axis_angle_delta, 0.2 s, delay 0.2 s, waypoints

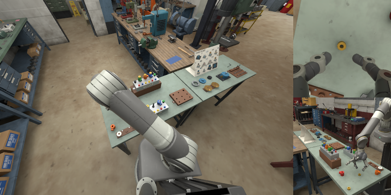R 508 398 84, -2 0 -100, 69 -72 -1, 43, tips 0 -34 176, 30 124 157, 0 32 178, -30 124 157. Base. Camera 13 151 867, 59 -6 -81, -9 -100 0

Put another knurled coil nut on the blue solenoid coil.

position: 0.0 0.1 -0.4; rotation: 0.91 -0.42 -0.05 0.4; gripper: 4.4; thumb: 0.0 0.0 0.0; index: 0.0 0.0 0.0; middle: 0.0 0.0 0.0; ring: 0.0 -0.1 0.1
base: 0.1 0.0 0.0
